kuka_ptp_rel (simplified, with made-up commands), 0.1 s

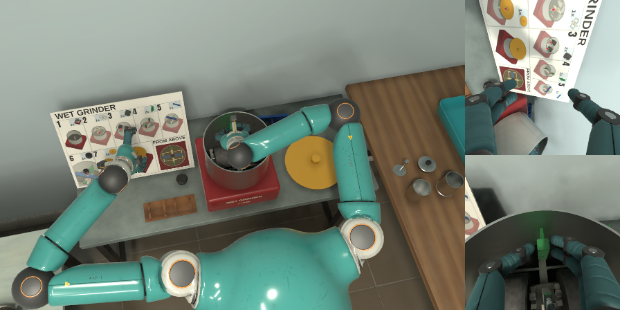R joints 133 40 -86 117 -122 95 17, 537 8 221, 74 -8 -67, -4 -100 7, 25, tips 0 -21 145, 12 21 146, -12 21 146. L joints 136 119 -96 137 -104 48 52, 508 310 268, 73 -20 -65, 66 1 75, 81, tips 0 50 145, 12 -49 147, -12 -49 147. Torso joints 356. Base. Camera -155 161 1402, 45 -10 -89, -19 -98 1

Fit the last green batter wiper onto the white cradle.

R: PTP_REL {A1 1.17, A2 1.80, A3 1.33, A4 0.02, A5 1.71, A6 0.12, A7 -1.98}
R: GRIP(36.5)
R: SET_thumb({thumb_x 0.0, thumb_y -1.8, thumb_z 0.2})
R: SET_index({index_x 0.0, index_y 1.2, index_z 1.0})
R: SET_middle({middle_x 0.0, middle_y 1.6, middle_z 1.0})
L: PTP_REL {A1 0.01, A2 -0.07, A3 0.02, A4 0.02, A5 -0.05, A6 0.06, A7 0.09}
L: GRIP(81.6)
